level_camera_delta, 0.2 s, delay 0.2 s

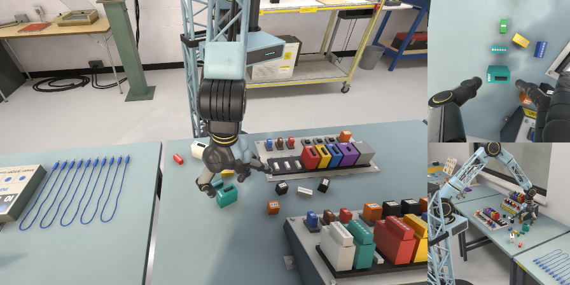R 22 495 362, 4 100 2, 88 -4 47, 71, tips 0 -48 175, 30 122 159, 0 46 178, -30 125 157. Camera 585, -2 68 73, 100 3 0

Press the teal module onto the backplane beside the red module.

R501522500500499500482t500509499i500499500m500486498r500496504
